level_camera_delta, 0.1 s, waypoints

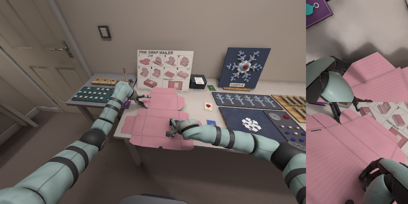R 91 533 304, -21 98 0, 1 0 100, 28, tips 13 11 90, 13 68 91, 5 37 63. L -43 485 503, 92 31 24, 32 -95 -1, 45, tips 13 -11 104, 17 -68 105, 4 -69 105. Base. Camera 534, -1 71 71, 100 2 0

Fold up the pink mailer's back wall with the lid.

R500512499500500500501t500500500i500500500m500500500 L500500501500500500498t500500500i501501500m500501500 B500500500
